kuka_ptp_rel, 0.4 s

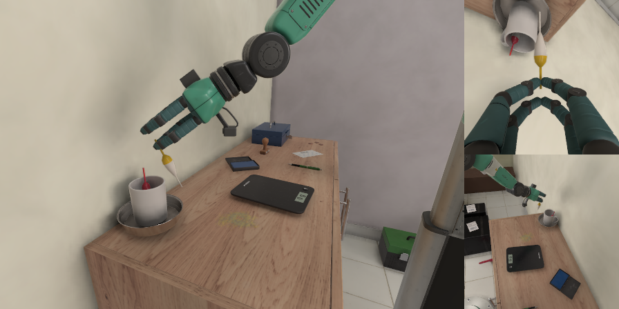R joints 56 58 83 -10 -16 -86, 503 -633 235, 50 -65 -57, 77 64 -6, 0, tips 18 -8 147, 18 6 148, -18 5 147, -18 -7 146. Torso joints 966. Camera 771 -276 337, -79 -53 -31, -56 83 1

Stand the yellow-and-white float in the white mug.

PTP_REL {A1 2.24, A2 8.57, A3 -9.48, A4 -1.38, A5 -12.71, A6 -5.74}
